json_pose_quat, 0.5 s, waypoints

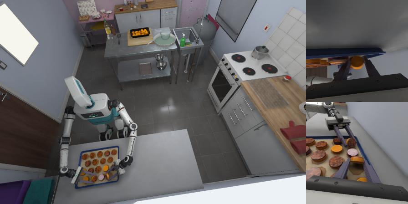R 699 -9 827, 29 79 -54, 94 -34 1, 51. L 697 125 825, 36 -83 -43, 92 40 0, 51. Base. Camera 832 592 2138, -55 3 -83, 14 99 -5
{"right": {"position": [0.699, -0.009, 0.827], "rotation": [0.272, -0.718, -0.505, -0.394], "gripper": 0.051}, "left": {"position": [0.697, 0.125, 0.825], "rotation": [0.444, 0.466, 0.707, -0.292], "gripper": 0.051}, "base": [0.000, 0.000, 0.000]}

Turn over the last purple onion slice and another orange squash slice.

{"right": {"position": [0.699, -0.010, 0.829], "rotation": [0.271, -0.720, -0.505, -0.392], "gripper": 0.064}, "left": {"position": [0.697, 0.125, 0.828], "rotation": [0.443, 0.466, 0.708, -0.292], "gripper": 0.064}}
